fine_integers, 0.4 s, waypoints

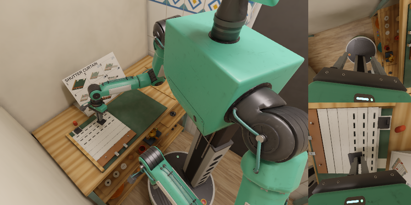R 450 -404 104, 14 10 -99, 58 -81 0, 9. L 303 81 167, 0 0 -100, 0 -100 0, 74. Base. Camera 400 317 980, -27 -60 -75, -91 41 0
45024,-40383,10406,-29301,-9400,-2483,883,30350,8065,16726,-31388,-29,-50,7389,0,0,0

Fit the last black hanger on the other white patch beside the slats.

37511,-54814,7497,-30056,-7168,-2535,0,30326,8058,16712,-31388,-29,-59,7388,-1,0,-3
